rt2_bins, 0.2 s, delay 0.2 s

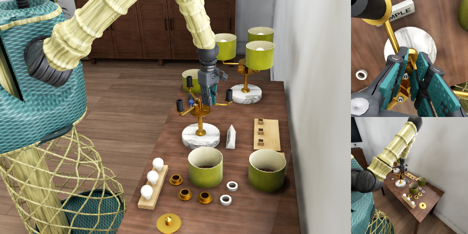R 654 -302 222, 0 0 -100, -97 -25 0, 15. Base. Camera 0 -1370 937, 35 77 -53, 89 -46 -7

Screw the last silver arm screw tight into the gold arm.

0 132 132 128 128 129 212 220 128 128 128
